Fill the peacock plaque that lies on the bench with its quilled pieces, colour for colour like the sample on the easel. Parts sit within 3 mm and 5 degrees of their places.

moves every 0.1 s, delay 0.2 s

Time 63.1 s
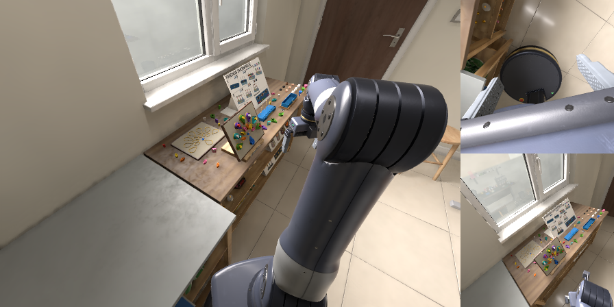C545 R565616374500600500599500517110e541532297

hold
R500497500
R500491500e500492500
R500483499e500483500
R500477499e500478499
R500475499e500479499
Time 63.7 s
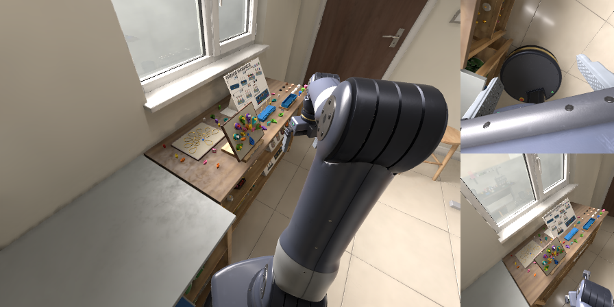C545 R565615374500600500599500517110e541532296

R500475500e500479499
R500478500e500479500
R500480500e500479501
R500480499e500479500
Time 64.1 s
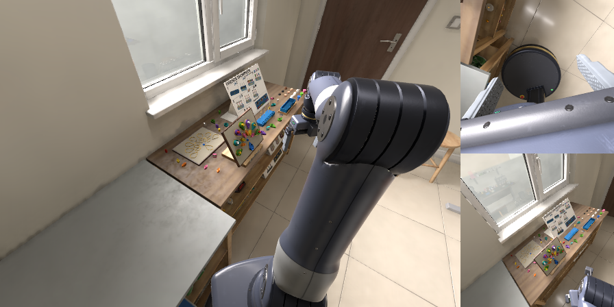C545 R565614374500600500599500517110e541532296

R500481499e500480500
R500484499e500480501
R501492500e501487502
hold
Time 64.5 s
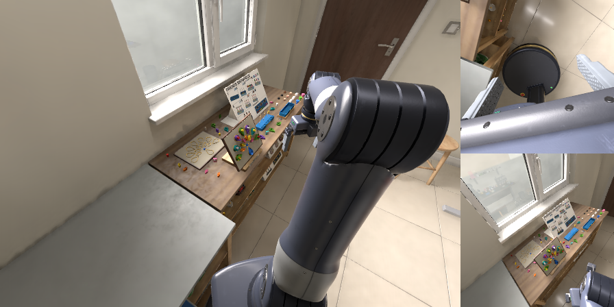C545 R564615374500600500599500517110e541532296

hold
hold
hold
hold
B501497502
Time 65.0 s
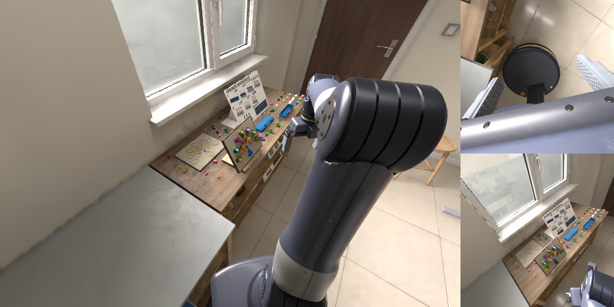C545 R565616374500600500599500517110e541532297

B504492507
B509485513
B513479519
B516473525
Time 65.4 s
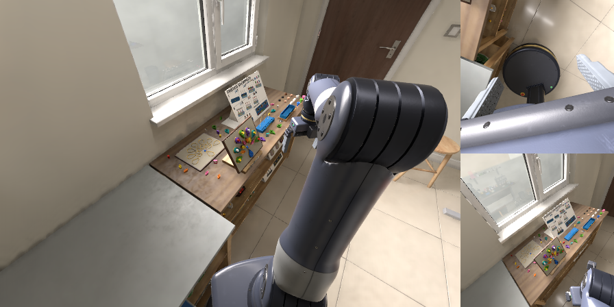C545 R565616374500600500599500517110e542532297

B519467530
B522461535
R501500500 B526456540
B529451545
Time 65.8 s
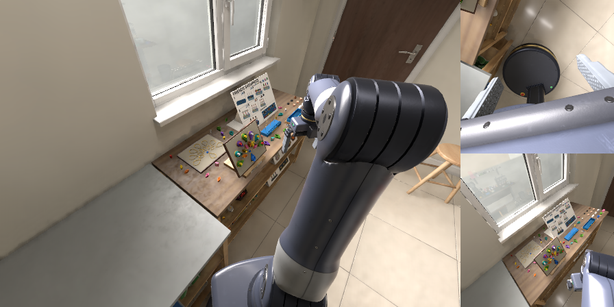C545 R565616374500600500599500517110e541532297

B532448548
R500500500 B533445550
B535443552
B536442553
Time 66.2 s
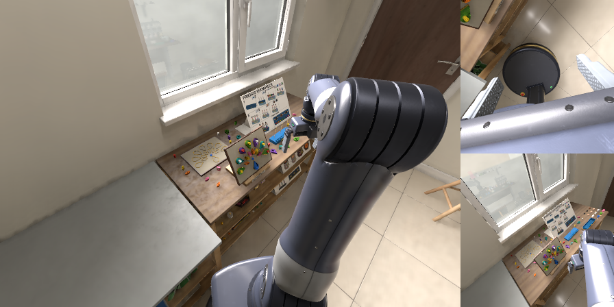C545 R565616374500600500599500517110e541532297

B537439556
B537439555
B537439556
B537441555
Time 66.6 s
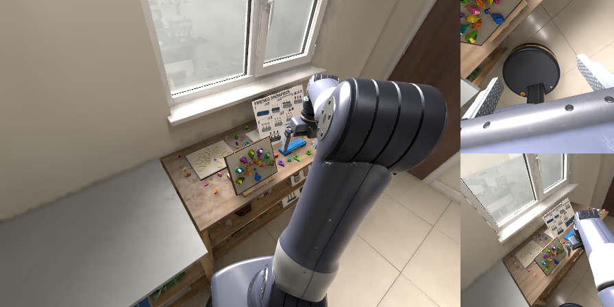C545 R565616374500600500599500517110e541532297

B535443553
B532447549
B530450546
B529452543
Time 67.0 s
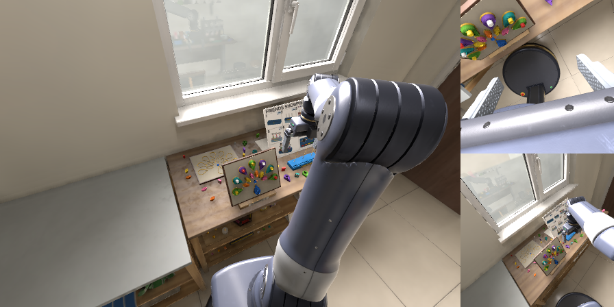C545 R564616374500600499599500517110e541532297

B525457538
B522463534
B519468529
B515474524
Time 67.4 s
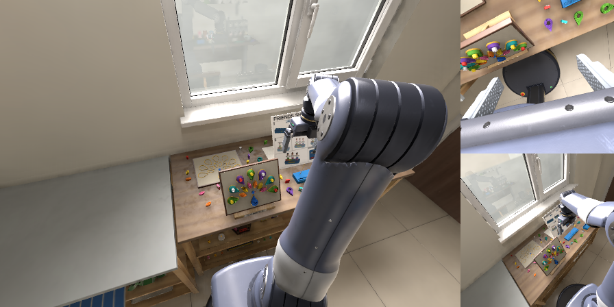C545 R564616374500600499599500517110e541532297

B511480518
B508486513
B504493506
hold
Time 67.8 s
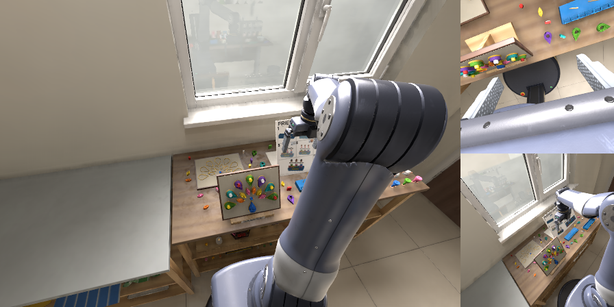C545 R564616374500600499599500517110e541532296

hold
hold
hold
R500505504500501500460
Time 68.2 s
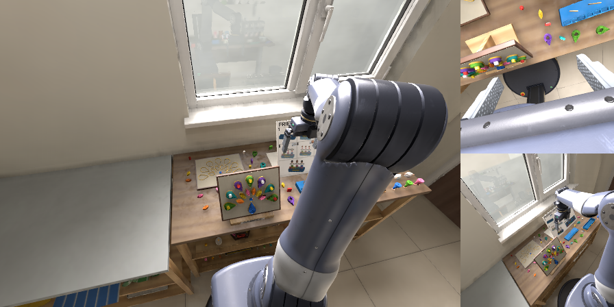C545 R565616374500600500599500517110e541532297

R501512511500502500460
R502523521500503500460
R504533529500505501460
R506541534499504503460
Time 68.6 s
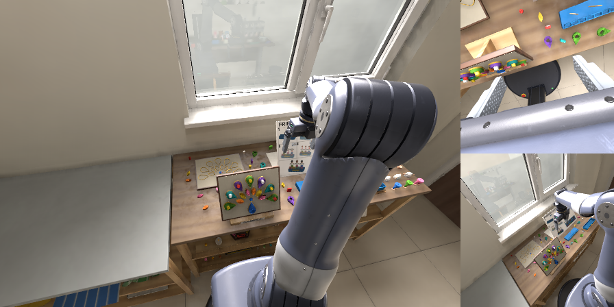C545 R565622379500600499599500514091e543534303

R506546537499502504460
R504548535500499504460
R501550532501497504460
R499551527501498501500
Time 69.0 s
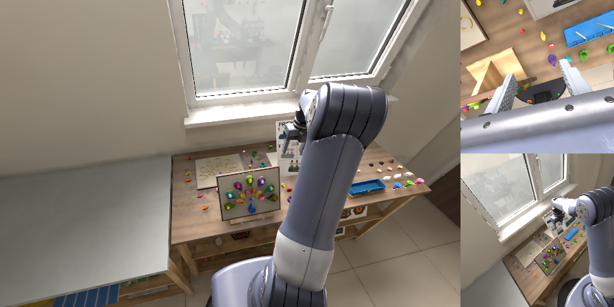C545 R567641394494600498599506511055e548546322

R498550522501499498500
R499547512502500496500
R501545501502501496500
R502545488502501497500
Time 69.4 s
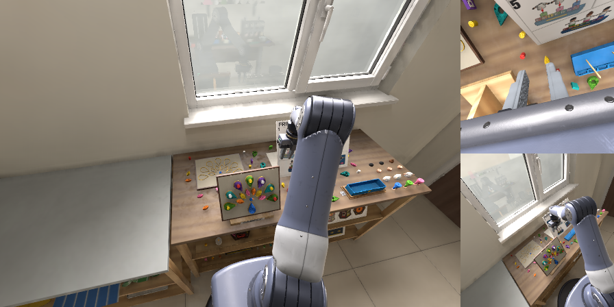C545 R567663403496600498599504513024e551559335

R504544479501500497500
R505536476501500498500
R504526479
R503516485
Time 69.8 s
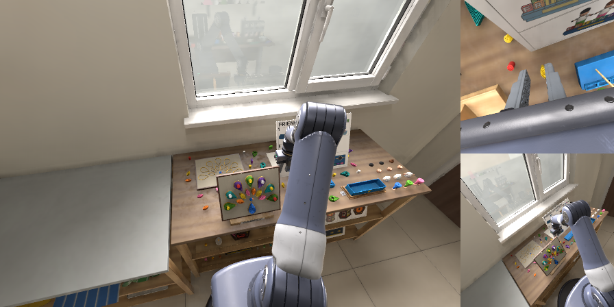C545 R568682396500600500599500512024e552563339

R501509491
R500503495
hold
hold
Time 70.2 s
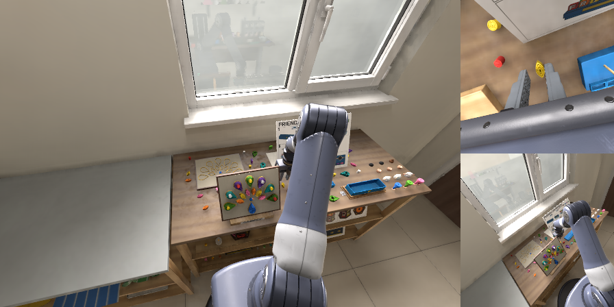C545 R569687392500600500599500512024e553564339

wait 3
R500498500
hold
R500499499
hold
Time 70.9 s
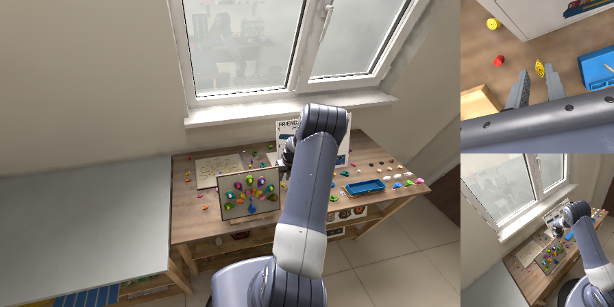C545 R569687392500600500599500512024e553564339

hold
R501505498
R502512497
R502517497
R501518498
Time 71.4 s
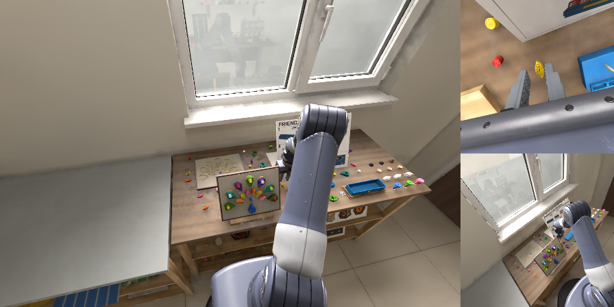C545 R569690392500600500599500512024e554565340

R500513499
R500507499
R500502500
hold
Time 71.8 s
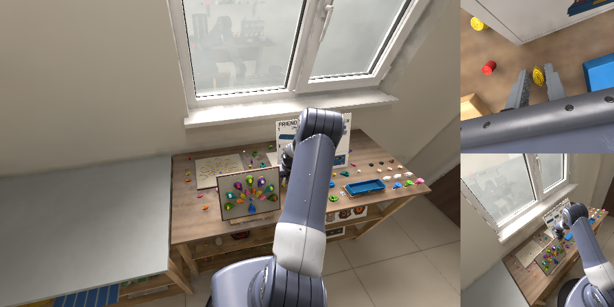C545 R569696391500600500599500512024e555569343

R499500499500501500485
hold
R500499499
hold
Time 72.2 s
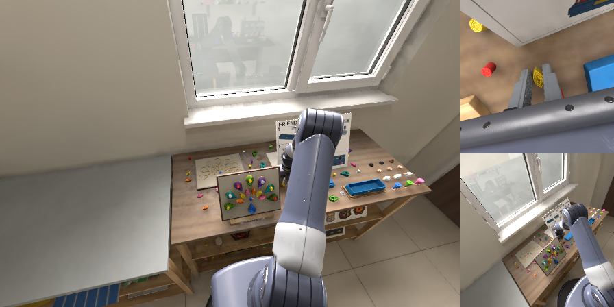C545 R569696391500600500599500511014e555569343

hold
R500500499500500500496
R500500499500500500504
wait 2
R500494499
R500488500500499500500
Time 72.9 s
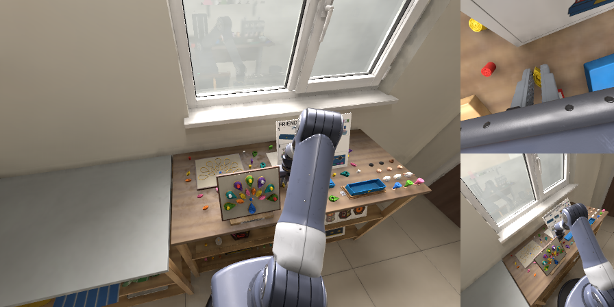C545 R569696391500600500599500511013e555569343

R499484500
R497481502499497501500
R491472506496491505500
R485463512493485508500
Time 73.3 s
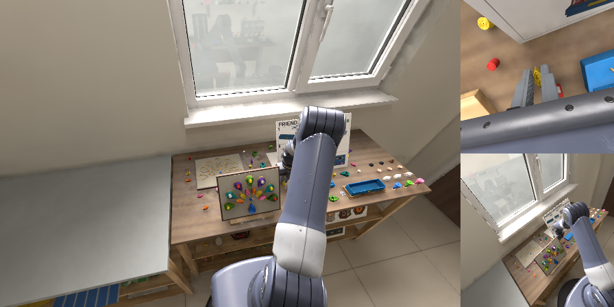C545 R569690392499600499599501514013e554566341

R476462516493480509500
R469465518494478508500
R463472516496480504500
R460481514498483499500
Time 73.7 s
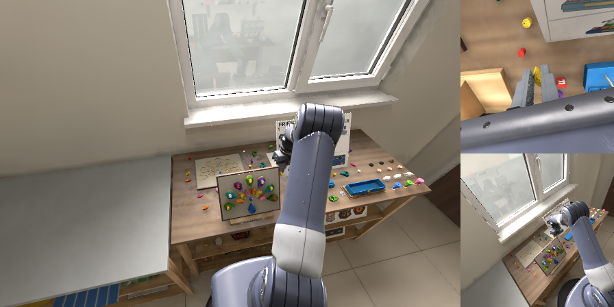C545 R559674399489599488591515540013e550564340

R453490512501487493500
R446496511504489489500
R442502509505489490500
R440508509505490492500
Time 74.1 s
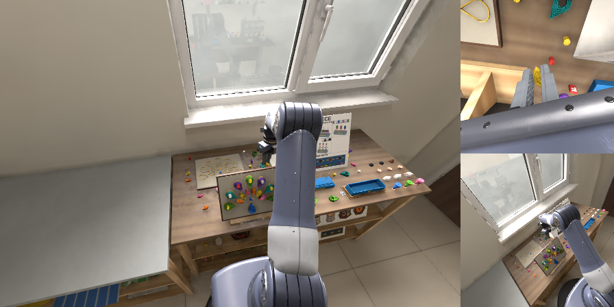C545 R539669404501599487581507558013e536563342

R439513509505489496500
R439515509505488500500
R439517509504488504500
R441518508503489506500
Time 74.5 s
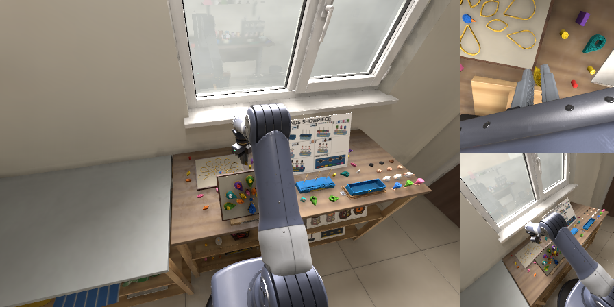C545 R512674409509599495570497571013e519567343

R441521508502490506500
R443522507502492505500
R454519506501495504500
R467514504501497503500
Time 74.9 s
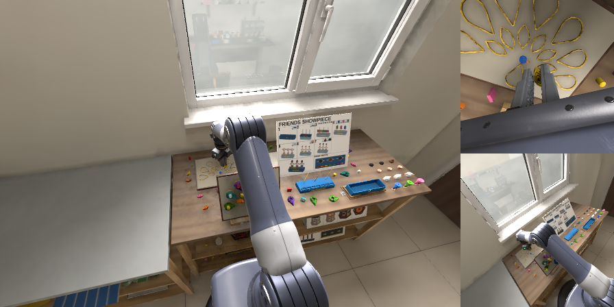C545 R486684413503600499559499581013e507577346

R480509502
R489505501
R496502500
hold
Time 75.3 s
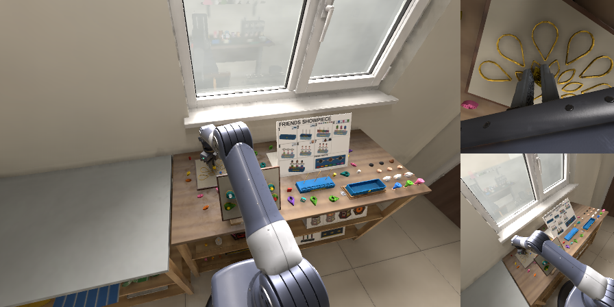C545 R476688414501600500556500583013e502584348

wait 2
R501499500
hold
R503500498
R505502496
R504504497
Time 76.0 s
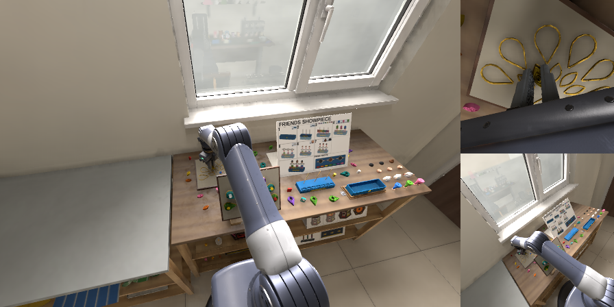C545 R476689414500600500556500583013e502584348

R501504499
R500505500
R501505499
R501504499
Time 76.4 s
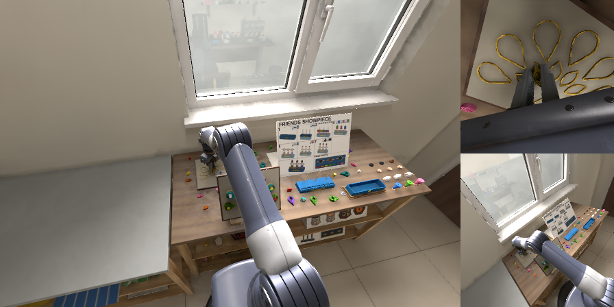C545 R476691413500600500556500583013e502585348

R501503499
hold
hold
hold
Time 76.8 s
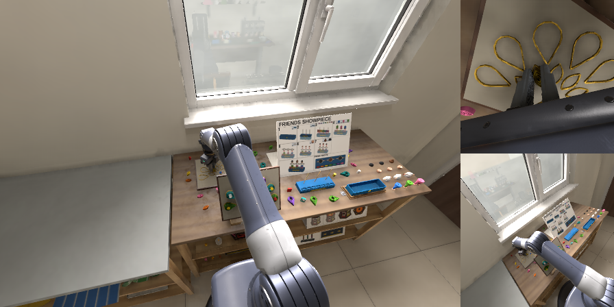C545 R477693413500600500556500583013e502585348

hold
R501499500500500500515
R501499500500500500506
hold
hold
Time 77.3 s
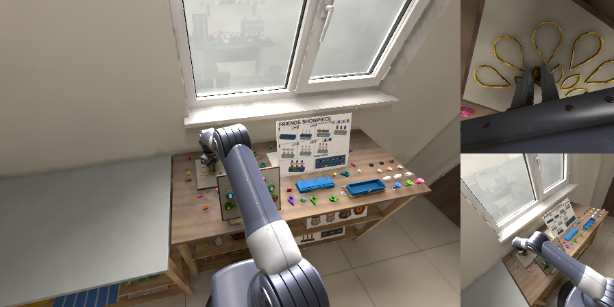C545 R477693413500600500556500583019e502586348

R500498499
R500491499
R497483498500499500500
R482481497500496500500
R464483495500492500521
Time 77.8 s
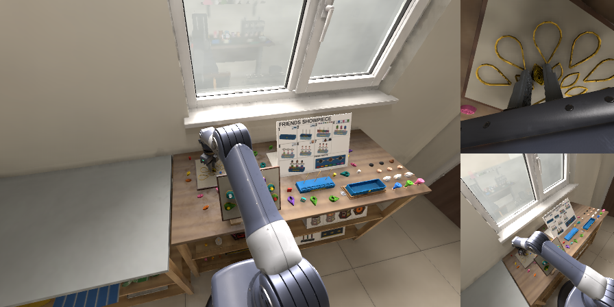C545 R476689413500600500556500583019e502583347

R448489492500489500500
R441496491500488500500
R448504491500489501500
R461509494500492501500
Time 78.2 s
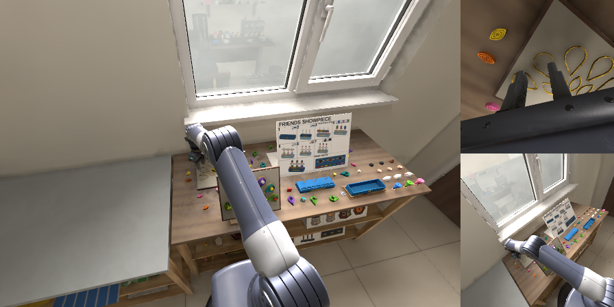C545 R455685411501600500543500590040e492588344

R478509496500495501500
R491508498
R499503500
R500501499
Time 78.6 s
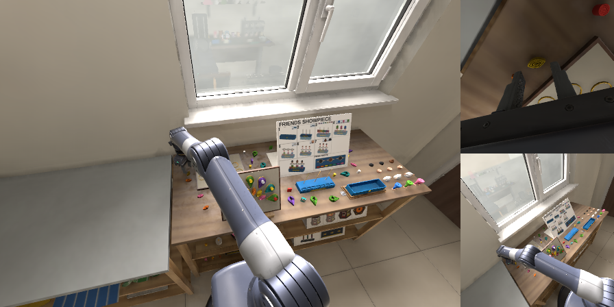C545 R444689409500600500535500594040e486595344

hold
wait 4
R502498499
hold
hold
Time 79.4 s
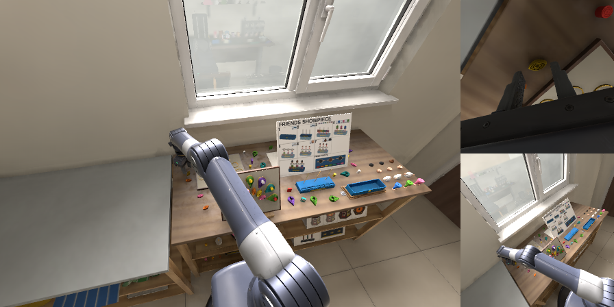C545 R444689409500600500535500593040e486595344

hold
R501505500
R501510500
R501513500
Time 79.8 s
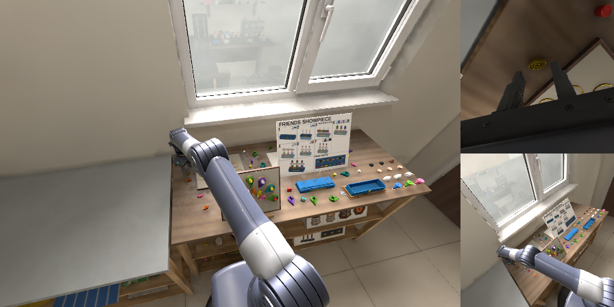C545 R444690409500600500535500593040e486596344

R500513500
R501510499
R501505499
R501501499
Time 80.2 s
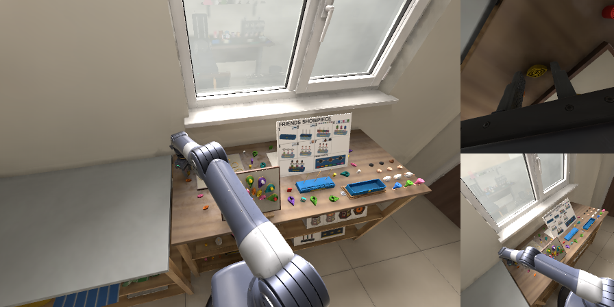C545 R444696409500600500536500593040e485600345

hold
hold
R501499500501500500485
hold
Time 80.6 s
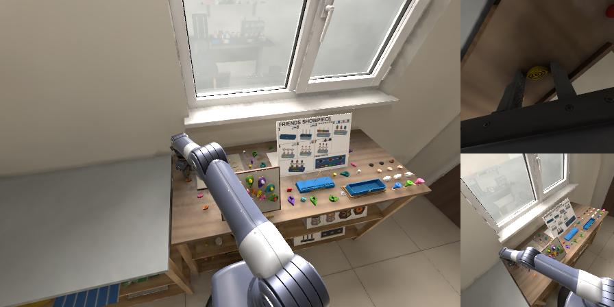C545 R444696409500600500536500593040e485600345

R500499499500500500500
hold
hold
R501499499500500500493
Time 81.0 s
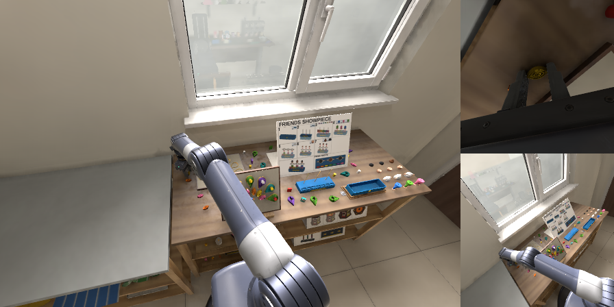C545 R444696409500600500536500593030e485600345

R501499499500500500504
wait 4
R501492500
R503483500
R514474501500502500500
R528471503500504500500
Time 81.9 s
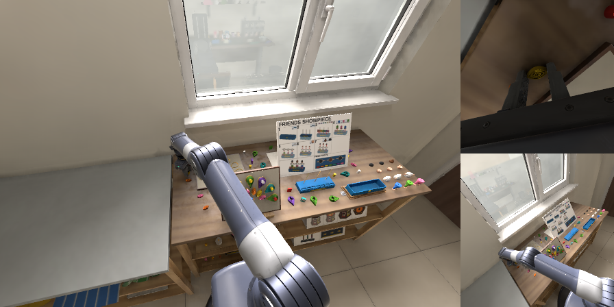C545 R444693409500600500535500593030e486598344

R543476505500505500500
R554486506500506500500
R560494507500507500500
R561498508500508500500
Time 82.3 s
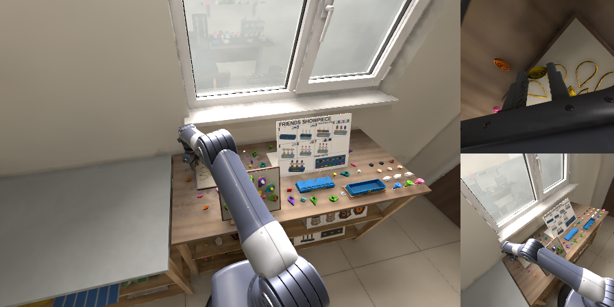C545 R461684411500600500542500591030e495584345

R559501507500508500500
R556503507500507499500
R545507505500505499500
R532510504500504500500
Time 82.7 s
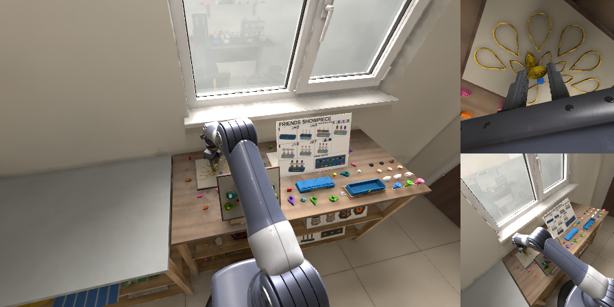C545 R486684415500600500553500585030e508578347

R518510502
R508507501
R502503499
hold
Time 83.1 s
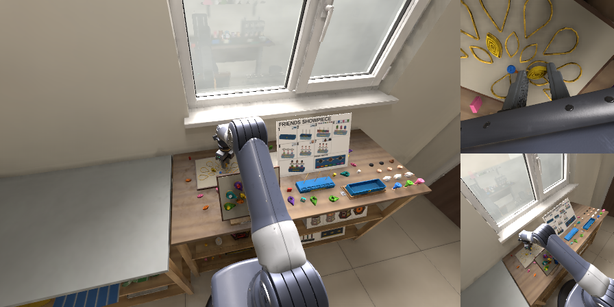C545 R495688416500600500555500583030e513580349

hold
hold
R500503499500501500500
R501507499
R501508499
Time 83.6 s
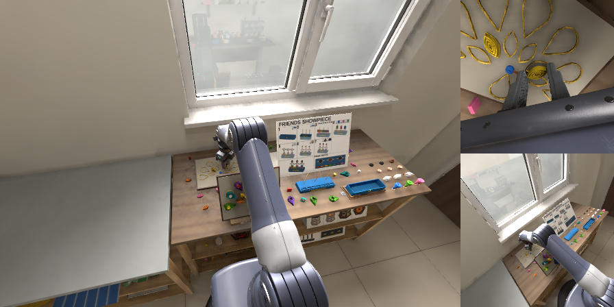C545 R495689416500600500556500583030e513580349

R501506500
R500504499
R500503499
hold
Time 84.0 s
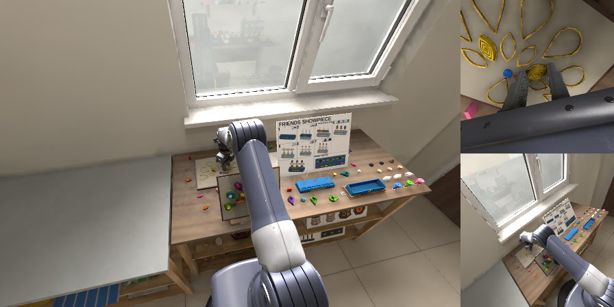C545 R496692416500600500556500583030e512582350

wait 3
R501500499500500500514
R501500499500500500505
hold
hold
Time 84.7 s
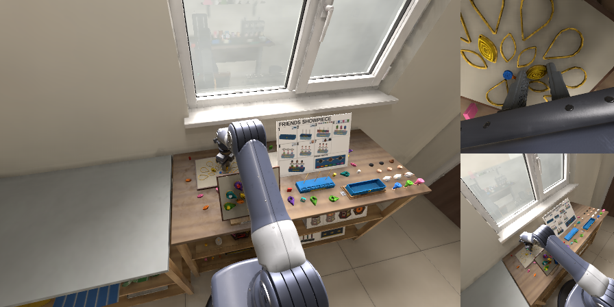C545 R496693416500600500556500583038e512582350

hold
hold
R500495500
R501488500
R497478494499502499500
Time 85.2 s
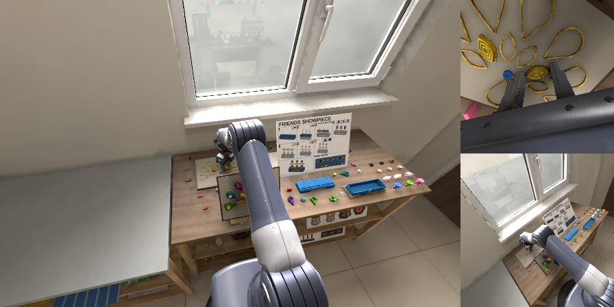C545 R496693415500600500556500583037e512582350

R489469483497505498500
R479470470494509496505
R470481458491513493500
R464490450489515491500
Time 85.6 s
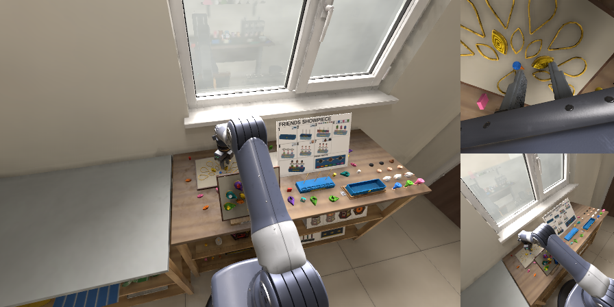C545 R492683411502600497560501580035e510574345

R464496448490514490500
R468499444491514490500
R473499442492512491500
R483500440494509494500
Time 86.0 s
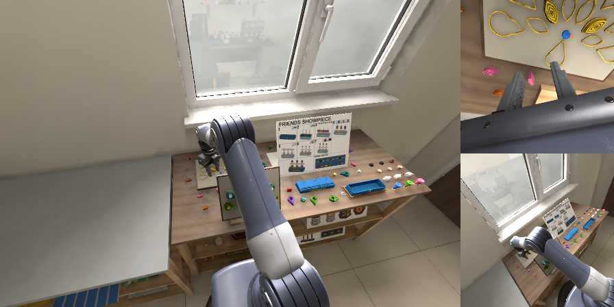C545 R477679390513597481576502565040e498571338

R496503440496505497500
R504510448
R506520467499501500500
R504522483
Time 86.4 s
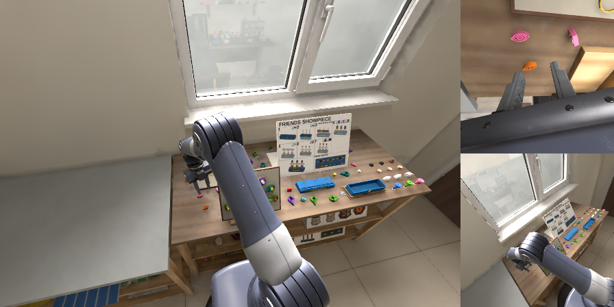C545 R471680364519594472583500555040e493564330

R502516493
R501508498
hold
hold
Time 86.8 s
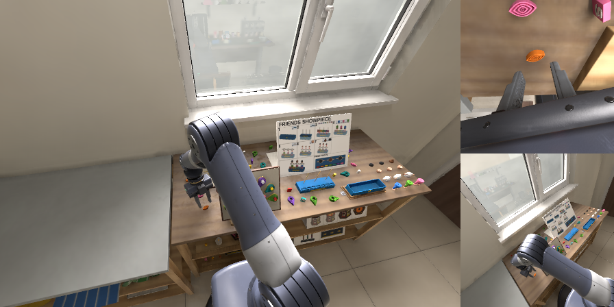C545 R473688357519594471584500555040e491566331

hold
R501504499
R502509499
R502513499
